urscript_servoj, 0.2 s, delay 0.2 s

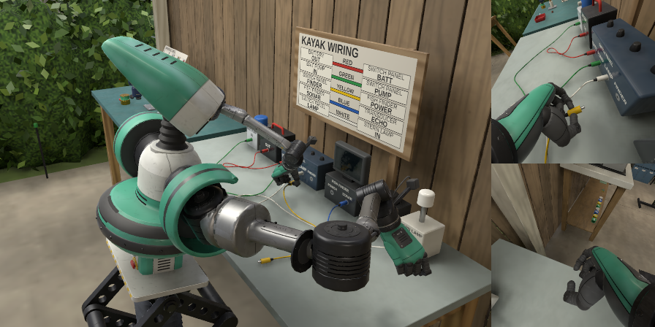R joints 121 71 -118 115 -118 86 -35, 514 -361 120, 38 19 -90, -1 -98 -21, 12, tips 17 28 106, 17 67 107, 6 43 74, -10 40 66, -21 39 60. L joints 113 32 -126 90 -105 85 -12, 579 250 44, 36 -3 -93, 20 -97 11, 1, tips 18 -35 105, 19 -57 107, 6 -45 63, -10 -43 56, -22 -42 51. Torso joints 231. Base. Camera -255 -940 805, 43 80 -42, 88 -48 -1
servoj([2.1048, 1.2440, -2.0599, 2.0109, -2.0652, 1.5071, -0.6036]) # right
rq_move(222) # right
set_thumb([0.017, 0.028, 0.106]) # right
set_index([0.017, 0.067, 0.107]) # right
set_middle([0.006, 0.043, 0.074]) # right
set_ring([-0.010, 0.040, 0.066]) # right
set_little([-0.021, 0.039, 0.060]) # right
servoj([1.9683, 0.5645, -2.2029, 1.5669, -1.8315, 1.4868, -0.2110]) # left
rq_move(253) # left
set_thumb([0.018, -0.035, 0.105]) # left
set_index([0.019, -0.057, 0.107]) # left
set_middle([0.006, -0.045, 0.063]) # left
set_ring([-0.010, -0.043, 0.056]) # left
set_little([-0.022, -0.042, 0.051]) # left
set_torso([0.231])
set_base([0.000, 0.000, 0.0000])

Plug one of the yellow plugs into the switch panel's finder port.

servoj([2.1043, 1.2437, -2.0603, 2.0099, -2.0655, 1.5064, -0.6038]) # right
rq_move(221) # right
set_thumb([0.018, 0.027, 0.106]) # right
set_middle([0.006, 0.044, 0.074]) # right
set_ring([-0.010, 0.040, 0.065]) # right
servoj([1.9437, 0.6566, -2.1841, 1.5800, -1.9645, 1.3699, -0.4110]) # left
rq_move(254) # left
set_thumb([0.020, -0.053, 0.093]) # left
set_index([0.023, -0.038, 0.094]) # left
set_ring([-0.011, -0.042, 0.056]) # left
set_base([0.000, 0.000, -0.0002])
